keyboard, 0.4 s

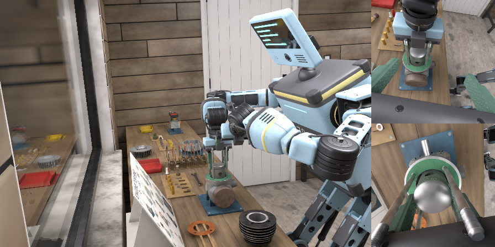R 108 497 1338, 0 100 -2, 98 0 19, 56. L 159 362 1215, -4 62 79, 100 1 4, 110. Base. Camera 672, -1 23 97, 100 6 0

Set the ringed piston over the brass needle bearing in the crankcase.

R> z15 L> d4 f15 s14 k5 e15 j17
